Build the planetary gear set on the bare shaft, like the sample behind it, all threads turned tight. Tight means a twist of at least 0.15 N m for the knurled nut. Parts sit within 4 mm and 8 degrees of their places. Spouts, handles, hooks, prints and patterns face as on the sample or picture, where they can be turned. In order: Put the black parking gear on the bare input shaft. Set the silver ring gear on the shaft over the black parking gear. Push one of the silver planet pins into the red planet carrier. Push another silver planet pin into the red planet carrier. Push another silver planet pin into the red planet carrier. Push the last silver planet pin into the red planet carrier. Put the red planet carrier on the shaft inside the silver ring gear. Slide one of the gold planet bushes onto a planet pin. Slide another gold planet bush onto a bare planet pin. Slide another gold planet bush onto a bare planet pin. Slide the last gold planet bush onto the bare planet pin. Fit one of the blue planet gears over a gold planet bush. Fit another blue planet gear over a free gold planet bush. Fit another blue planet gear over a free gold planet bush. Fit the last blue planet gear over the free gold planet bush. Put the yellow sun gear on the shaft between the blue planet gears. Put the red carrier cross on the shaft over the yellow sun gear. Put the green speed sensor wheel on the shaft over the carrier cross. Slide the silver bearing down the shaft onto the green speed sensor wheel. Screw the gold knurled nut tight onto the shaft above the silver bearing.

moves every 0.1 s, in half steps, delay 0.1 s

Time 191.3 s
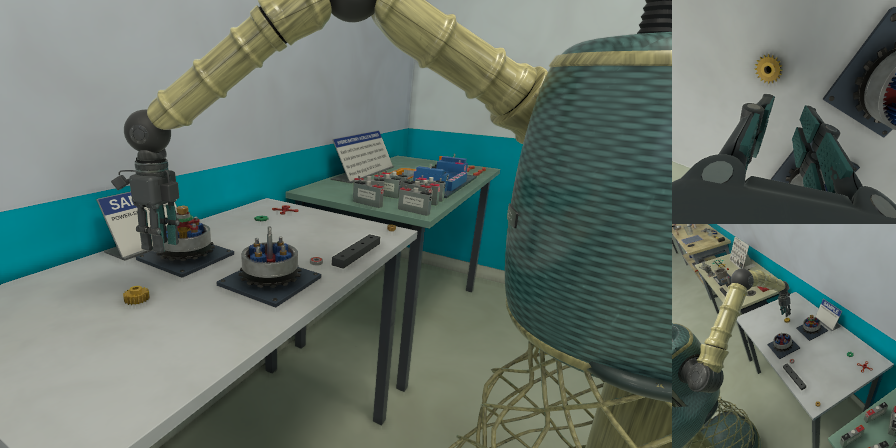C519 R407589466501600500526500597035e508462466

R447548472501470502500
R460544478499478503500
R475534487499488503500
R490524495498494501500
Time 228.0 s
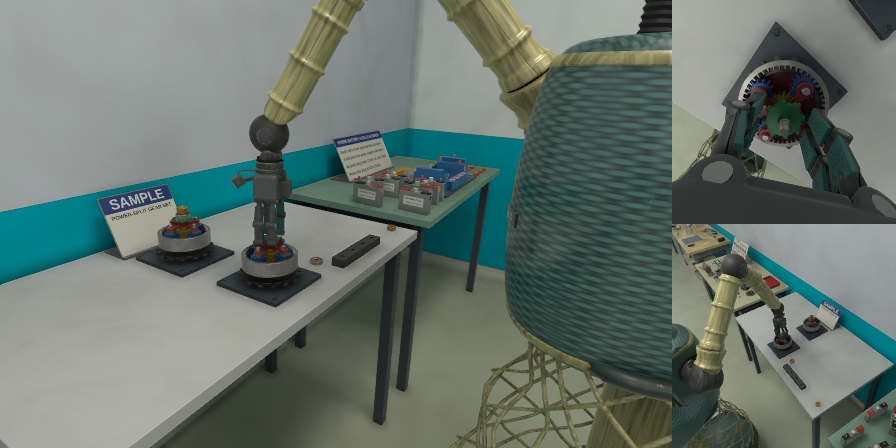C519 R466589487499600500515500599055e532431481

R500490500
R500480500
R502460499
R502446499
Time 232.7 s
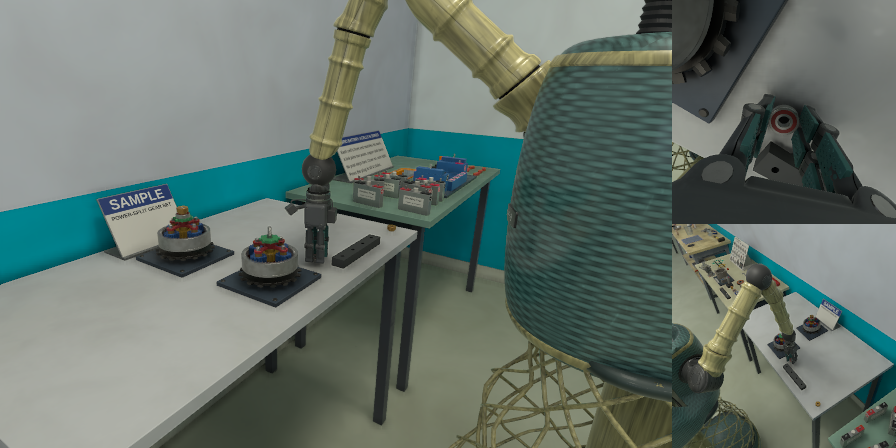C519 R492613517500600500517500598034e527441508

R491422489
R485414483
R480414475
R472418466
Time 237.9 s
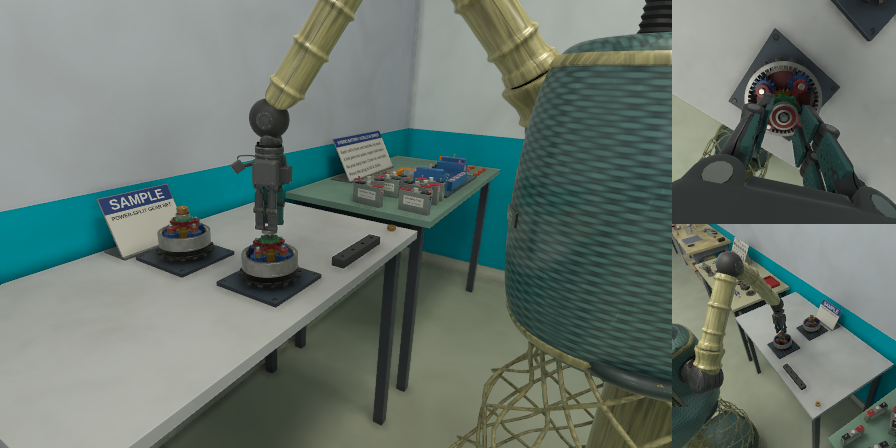C519 R466581487499600500517500598025e537426480

R498506501
R500512500
R502516499
R502518499
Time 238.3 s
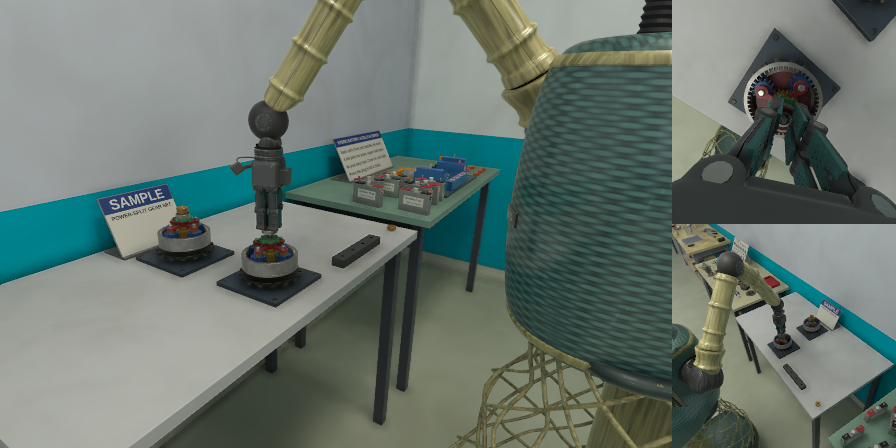C519 R465582487499600500517500598015e536427480

R500526500
R500534500
R500542500
R500550500
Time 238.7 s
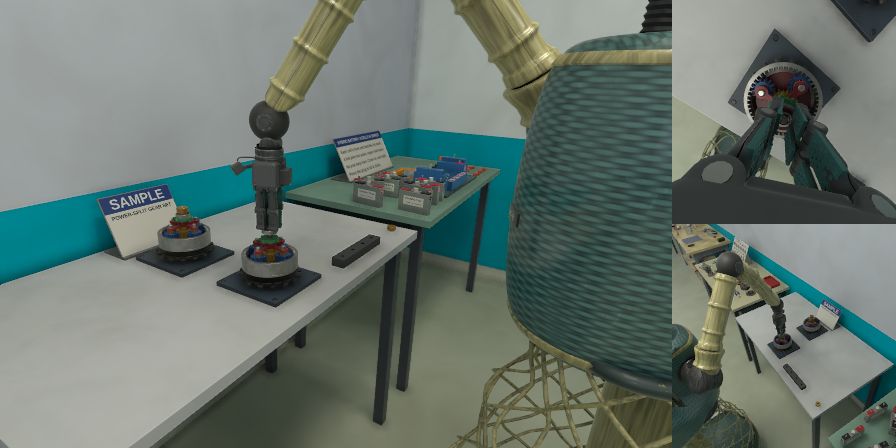C519 R465583487499600501517500598015e536427480

R500552500
R500550500
hold
hold
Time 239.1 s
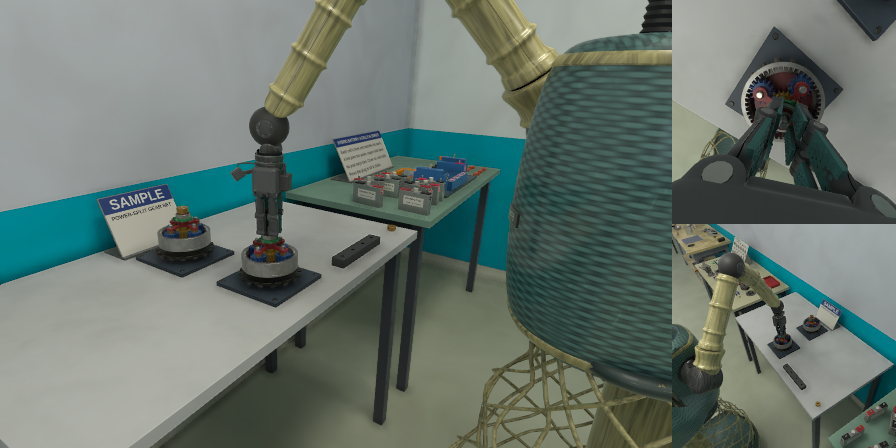C519 R465586487499600501517500598015e534429480

hold
R500542500
R500544500
R500546500
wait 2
R500536500
R500522500
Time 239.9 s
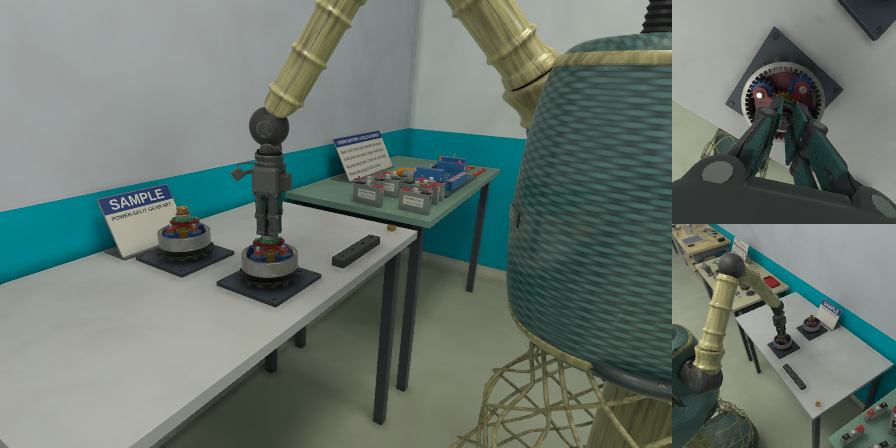C519 R465586487499600501517500598015e534429480

R500498500
R502472499
R503456501
R507456503
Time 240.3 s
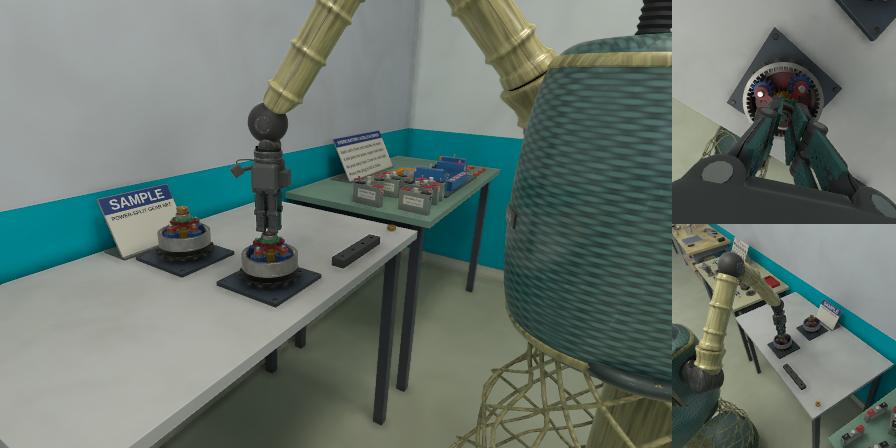C519 R465582487500600500517500598015e536428480

R513468513500496500500
R520478525500492500525
R535482542500488500500
R548486555500484500500
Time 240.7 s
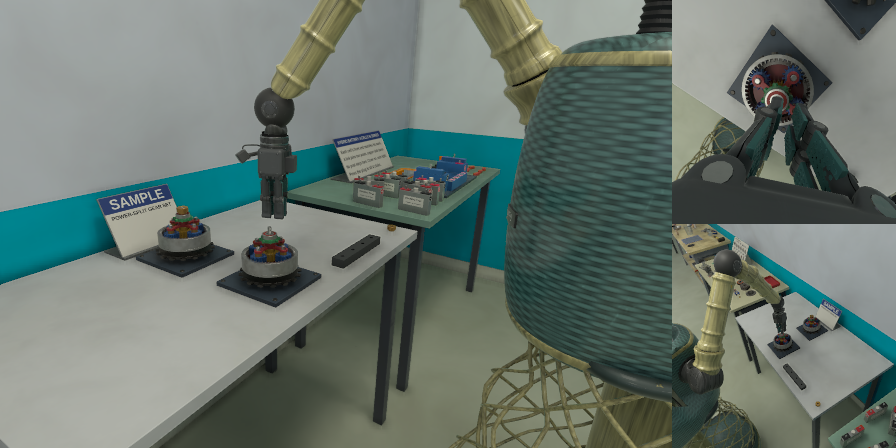C519 R469575491499600500513500599019e542423482

R561492568500480500500
R567500578501478497500
R569504582502476499500
R571506581500476500500
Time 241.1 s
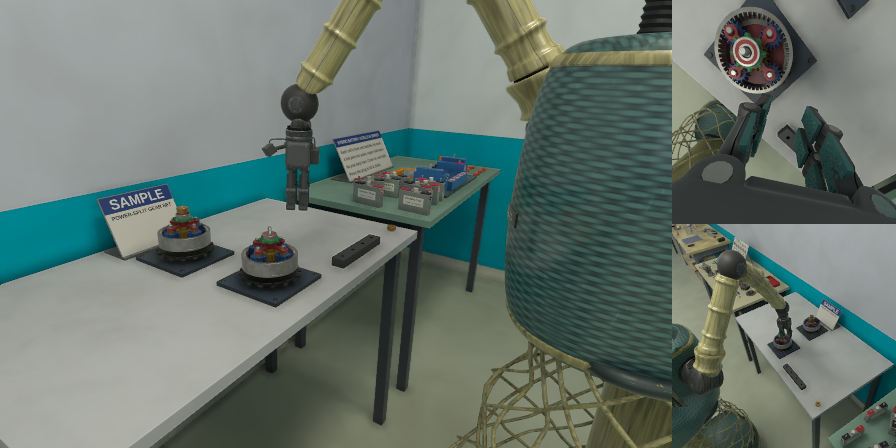C519 R482574507499600500498500600040e551418496

R573508580502476499500
R571514581502476499500
R568516580501478497500
R568516580502478499500
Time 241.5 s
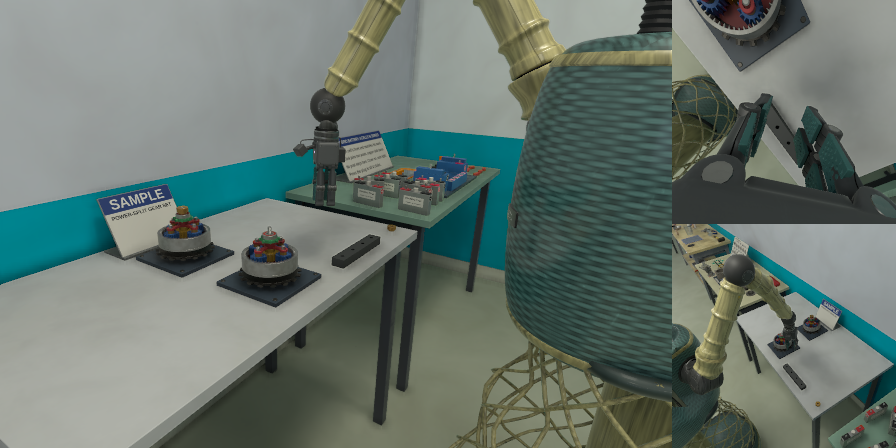C519 R498576525499600500479500598040e561416512

R570518579502476499500
R571520581502476499500
R571522581502478499500
R569522582502478499500
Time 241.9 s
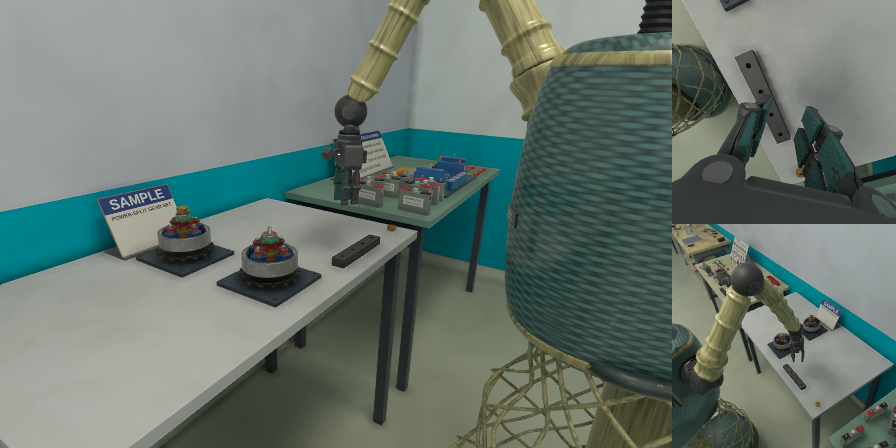C519 R513580542499600499462500593040e571418528

R568524580502476499500
R569526577502476499500
R570528579502478499500
R568530580502478499500
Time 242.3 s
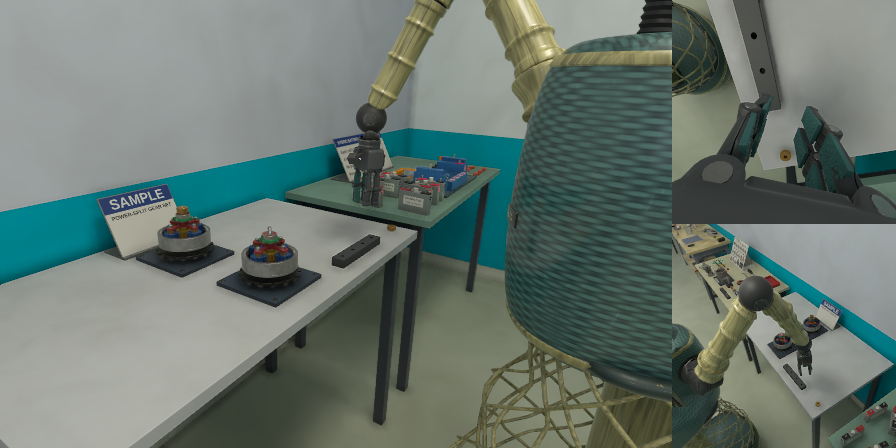C519 R528586560499600499447500585040e583422544

R567534578503478498500
R566536577503478498500
R561538573502480499500
R555540567502482499500
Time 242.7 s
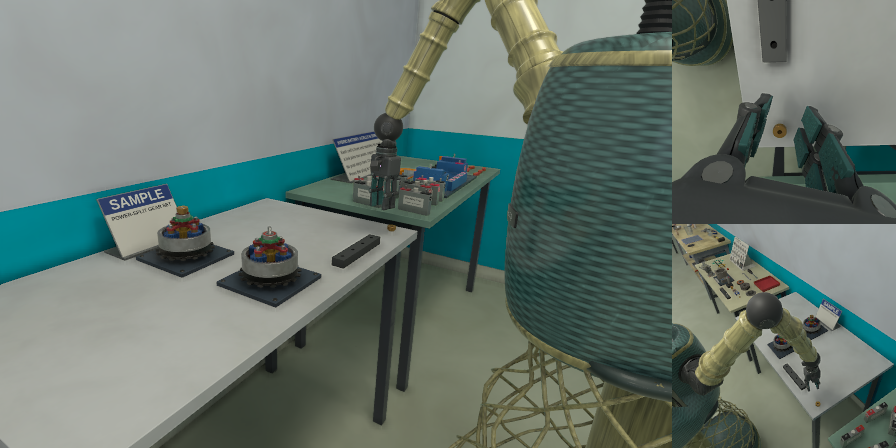C519 R543594576500600499433500574040e594428557

R544542553502486499500
R530538538502490499500
R515528521502494499500
R508520509
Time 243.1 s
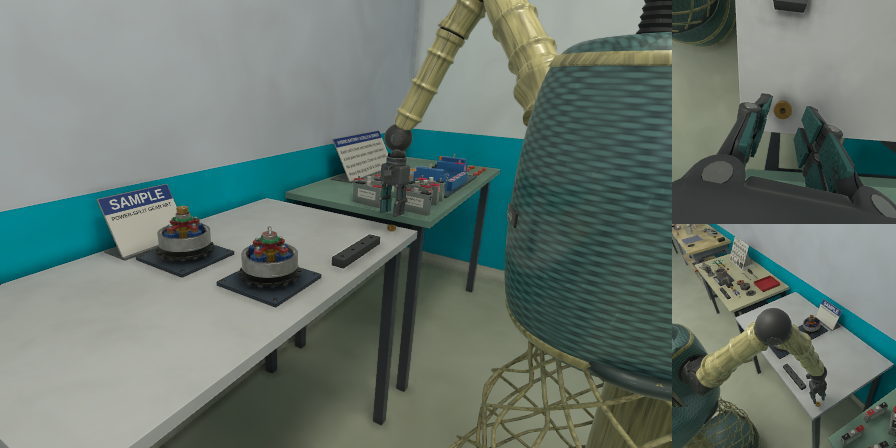C519 R551603587500600499426501567040e600436567

R504510502
hold
hold
hold
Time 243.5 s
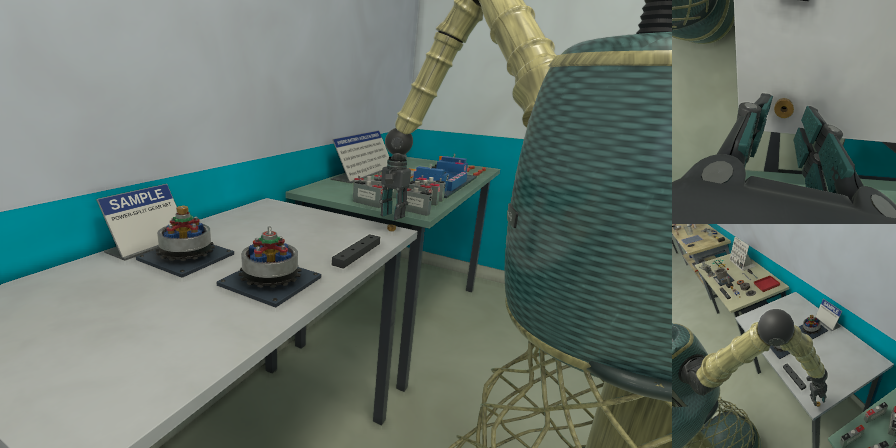C519 R552605588500600499426501567040e599438569

hold
R499510498501498502500
R499522498
R501536497
R499544498
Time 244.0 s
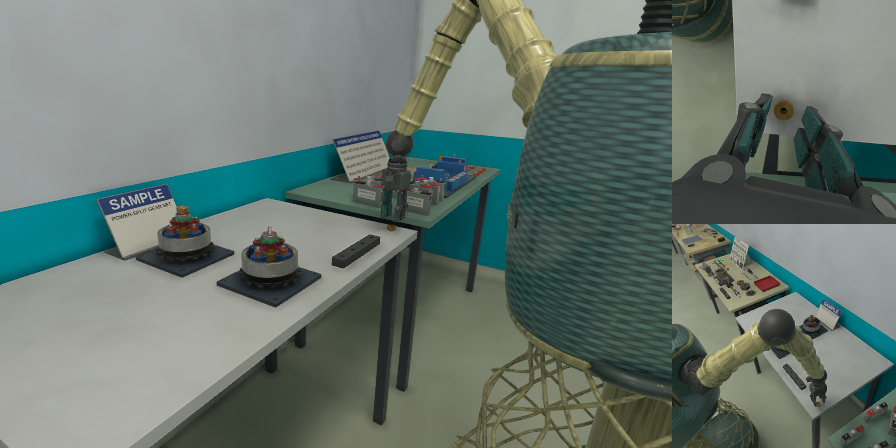C519 R552607588500600500425500566040e597439569

R500538500
R500524500
R502510499
R501502497
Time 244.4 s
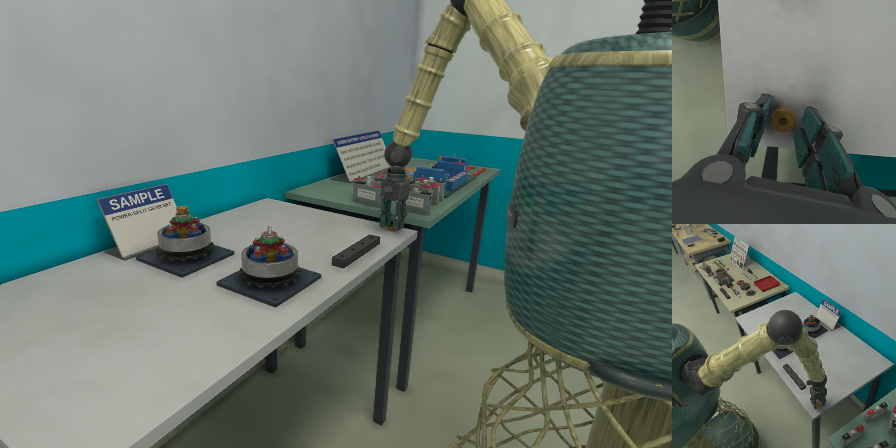C519 R552615588500600500425500566040e590444572

hold
R499498498502500499460
hold
hold
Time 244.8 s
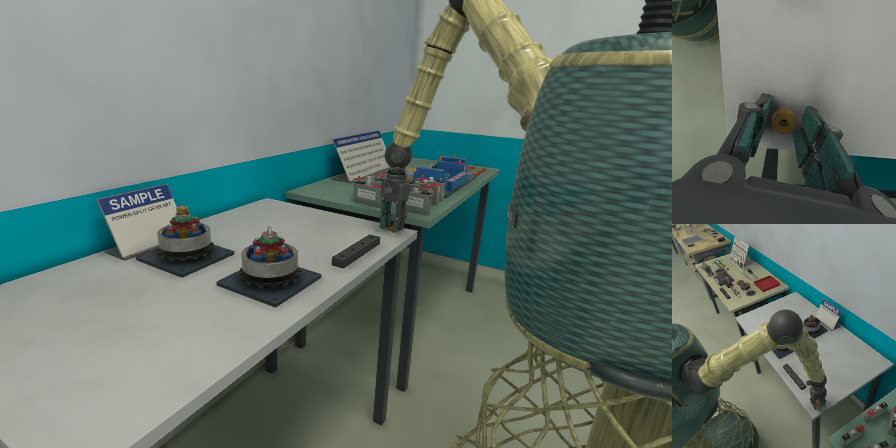C519 R552615588500600500425500566040e588444571

R502500499
hold
hold
hold
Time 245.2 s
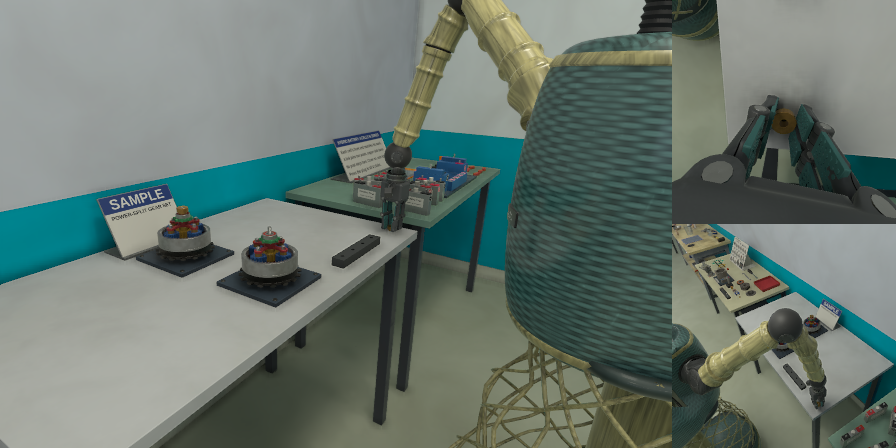C519 R552615588500600501425500566026e588444571

R500490500
R499478498
R497460495
R494446490500496500500e548470487
R487440482500488500500e549468484
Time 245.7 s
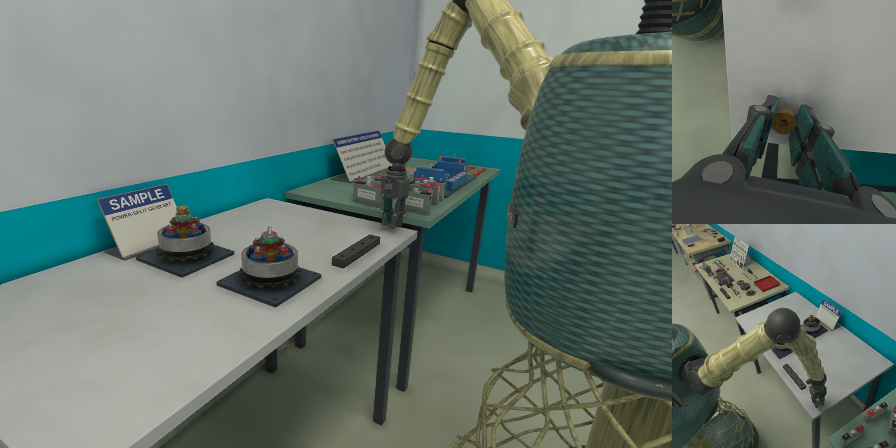C519 R552611587500600501425499566026e591441570

R479442473500482500500
R467444462500476500500
R459446453500470500500
R456452447500466500500
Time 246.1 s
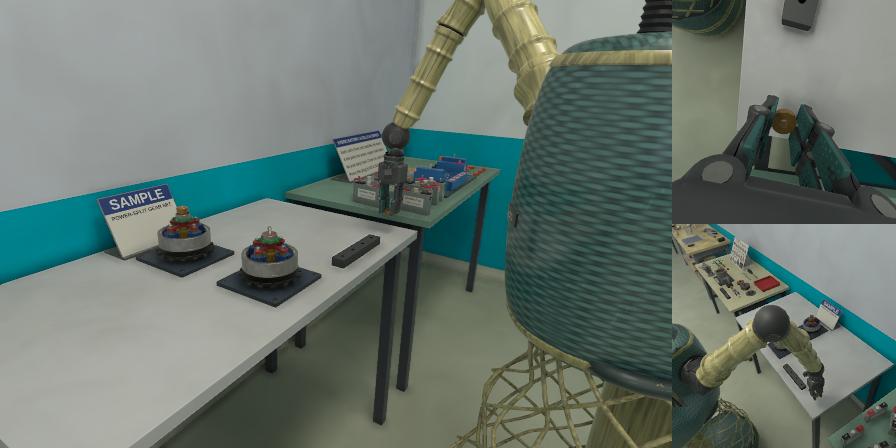C519 R547599582500600501417499556026e600433565

R452456445500464500500
R451464443500464500500
R451468443498464501500
R454472444498464501500
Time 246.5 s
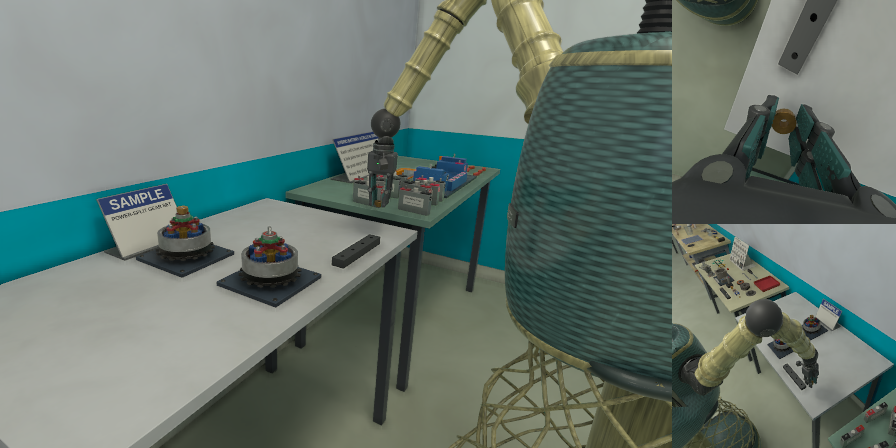C519 R537589570500600501405499532026e600429560

R454474444498464501500
R452478445500464500500e491508505
R451480443500462500500e488510507
R451482443498462501500
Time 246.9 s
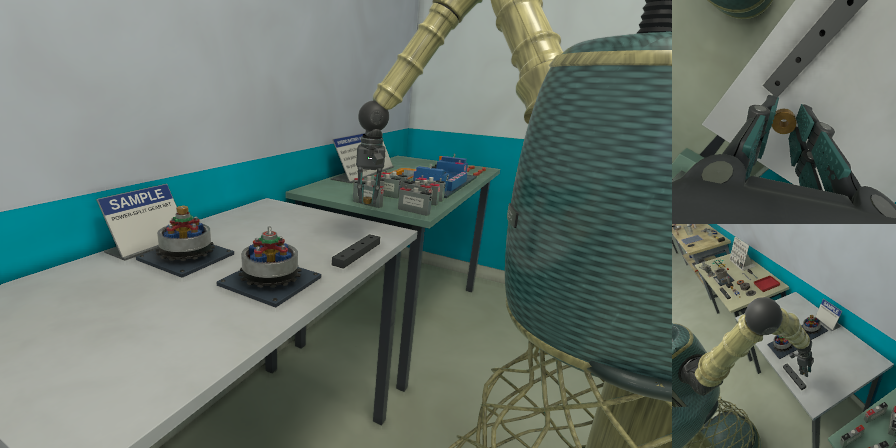C519 R525583556500600501400500501026e598429560

R452482445498464501500
R452484445500464500500
R453486442500464500500
R453486442498464501500
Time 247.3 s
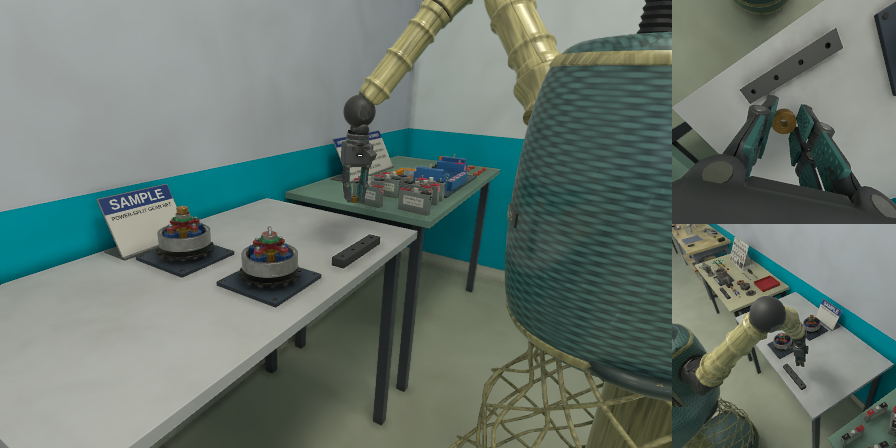C519 R516580546500600500403500477026e593430560

R454486444498464501500
R452488445498464501500
R452490445500464500500
R451490443500464500500
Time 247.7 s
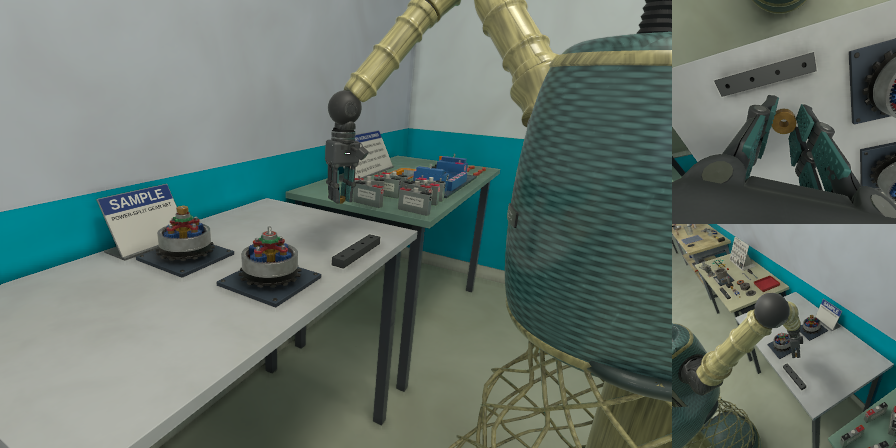C519 R506577533500600500413500451026e585433559

R453492442498464501500e461518501
R454492444498464501500e461520501
R453494447498464501500e457518496
R452494445500464500500e454516491
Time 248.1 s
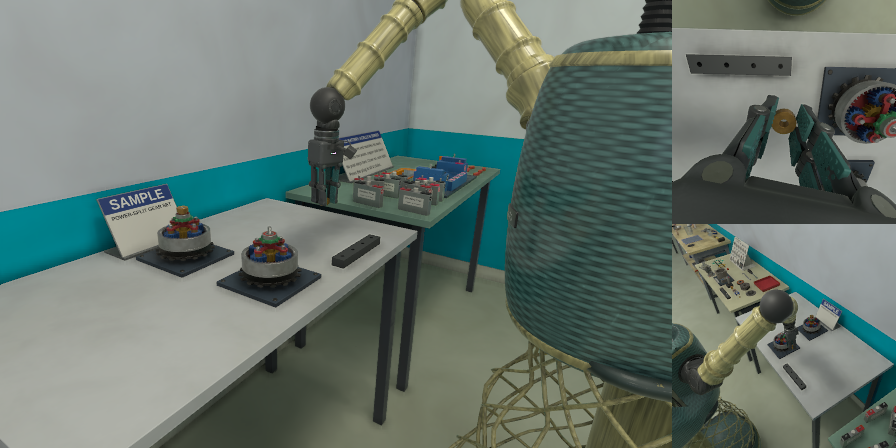C519 R495575521500600500430500429026e576436558

R451494443501462502500e453516489
R453496442501462502500
R454496444498464501500
R452498445498464501500
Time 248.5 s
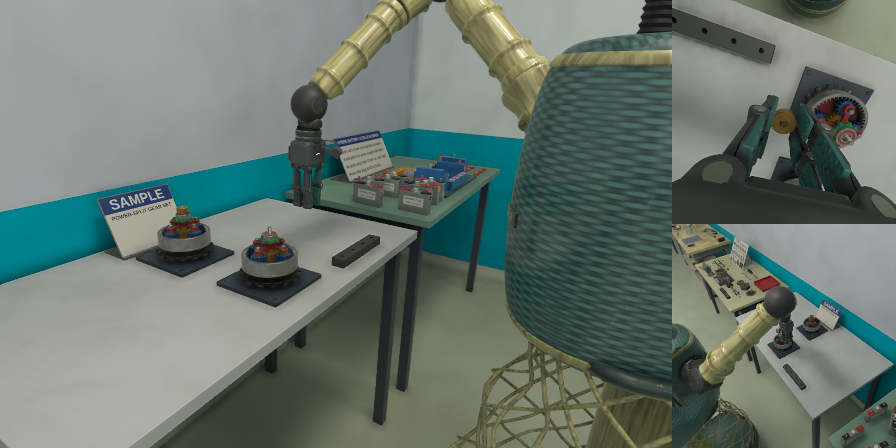C519 R485574509500600500453500412026e565439554

R452500445498464501500
R454502444500464500500
R454502444500464500500
R457506449500468500500
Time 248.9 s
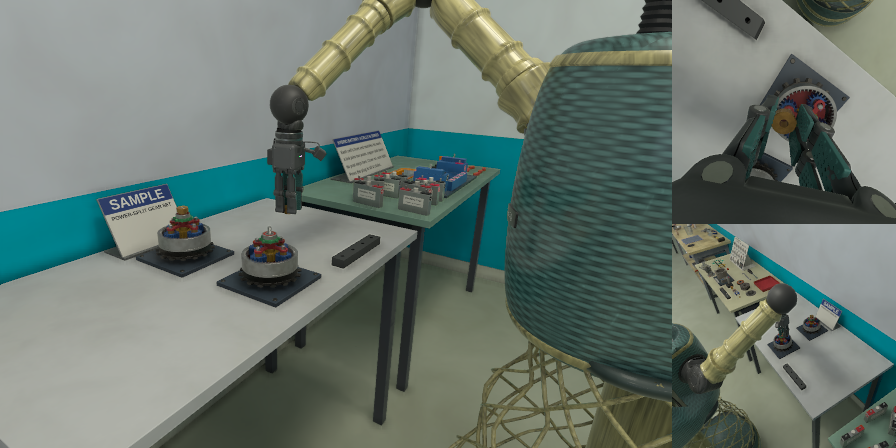C519 R474574496500600500479500402026e554443550

R463510459498472501500
R476510473498480501500
R488508484499490503500
R496504493
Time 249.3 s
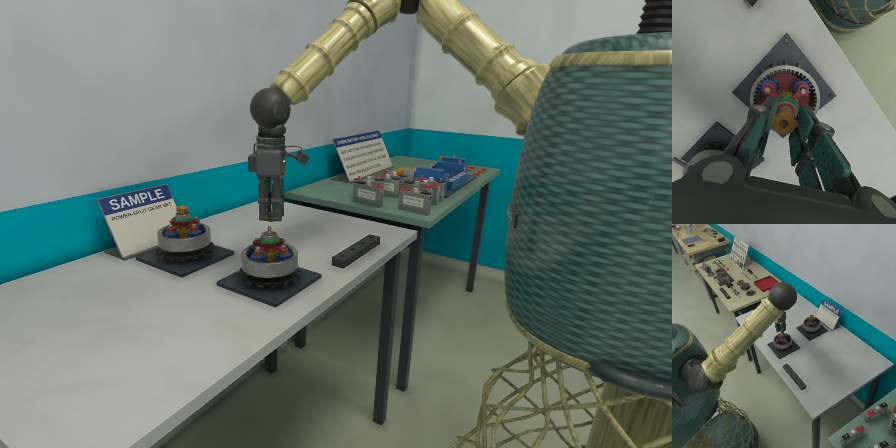C519 R466576487501600499500499400026e544448546

R501502497500500500500
hold
R500500500
hold
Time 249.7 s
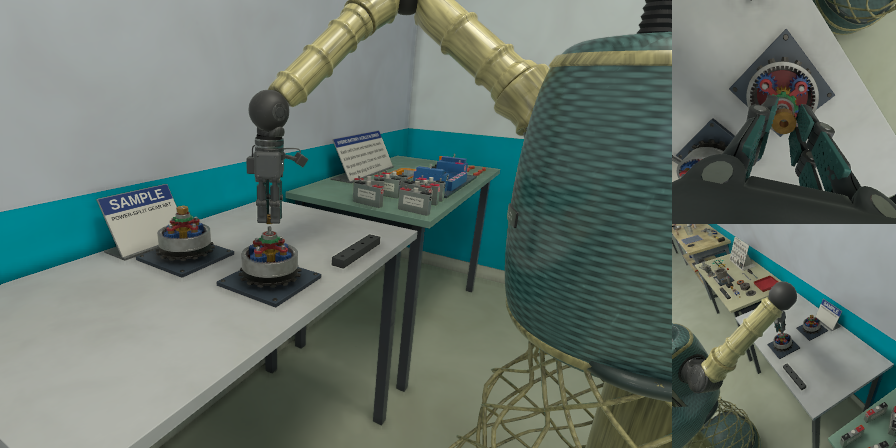C519 R466577487500600499501499400026e544448545

R500502500
R500506500
R501508502
R501508502
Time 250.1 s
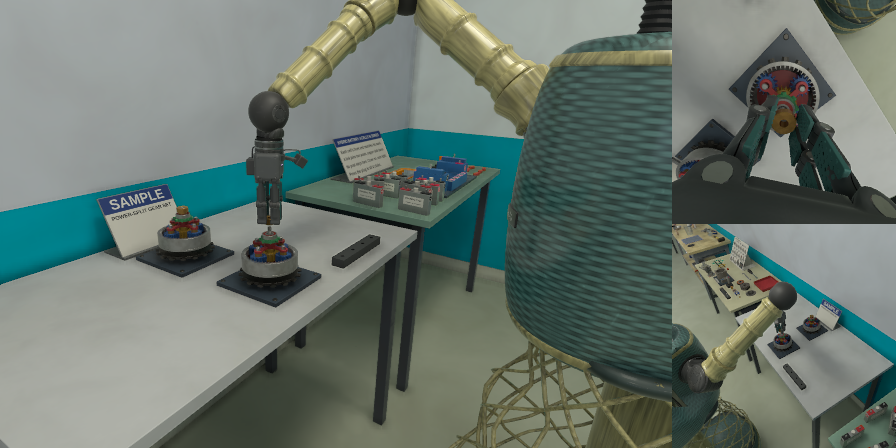C519 R466578487500600499501499400026e543448545

R500508500499500503500
R500510500
R502510499
R501508497
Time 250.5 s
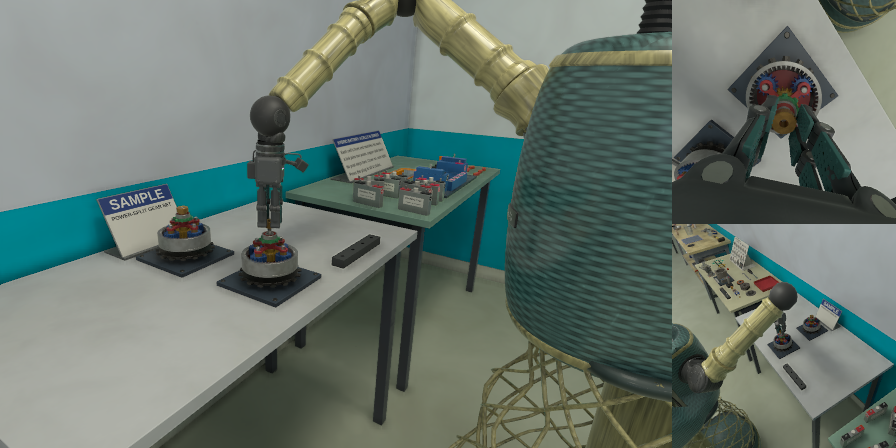C519 R466580487499600499501499400026e543449546

R499508498
R500508500
R502508499
R502510499
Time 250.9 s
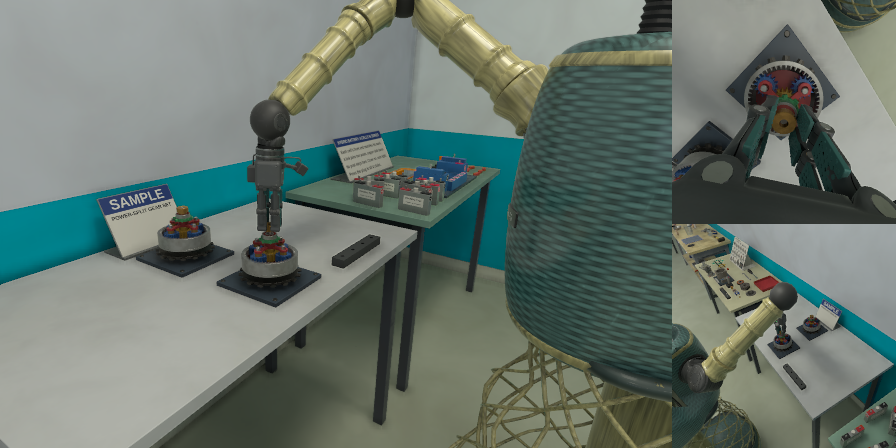C519 R466582487499600499501499400026e542450545

R502510499
R502512499
R500500500
hold
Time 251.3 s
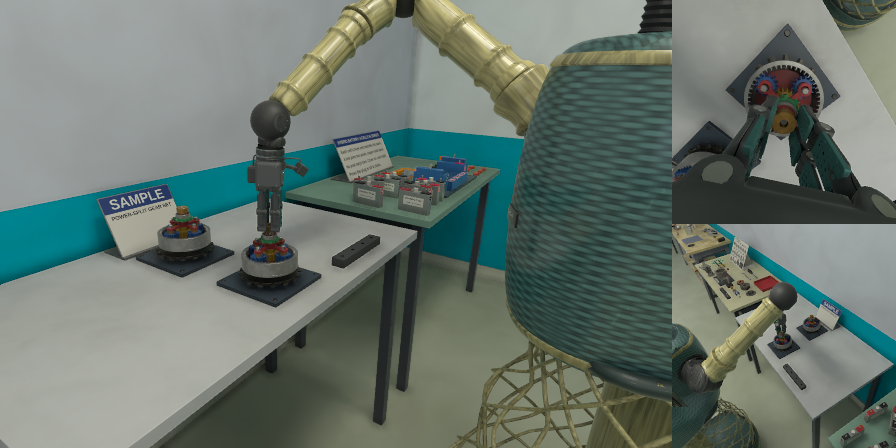C519 R466583487498600499501499400026e541450545

hold
hold
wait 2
R502500499499544498504
R502500499499590498500
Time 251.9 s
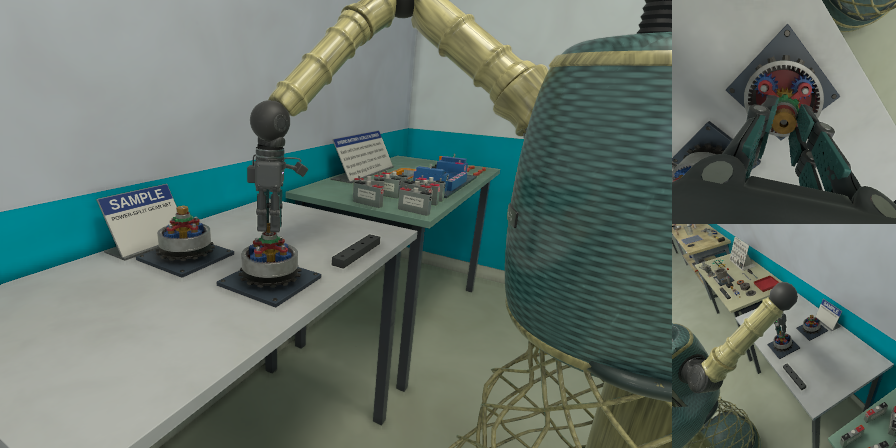C519 R466583487499600499501499400026e541450545

R502500499499608498500
R502500499499610498500
R502500499499610498500
R502500499499610498500
